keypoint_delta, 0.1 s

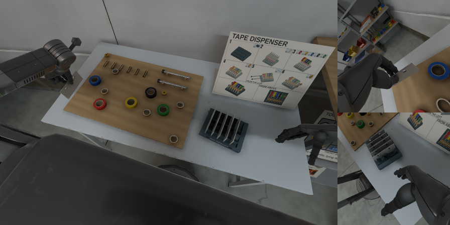R 447 533 140, -48 66 -58, -29 51 81, 96, tips 15 -12 123, 21 106 124, 4 106 125, -13 107 122, -28 104 102. L -465 540 459, -1 100 0, 96 1 -29, 0, tips 15 -40 124, 23 -54 126, 6 -54 125, -10 -41 57, -21 -40 52. Base. Head 19 61. Camera 673, 0 88 48, 100 0 0

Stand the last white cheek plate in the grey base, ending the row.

R500500500500500500500500500t500500500i500500500m500500500r500500500l500500500 L559487486495501500499500508t502485494i498509496m500508496r499499499l500500499 B500500500
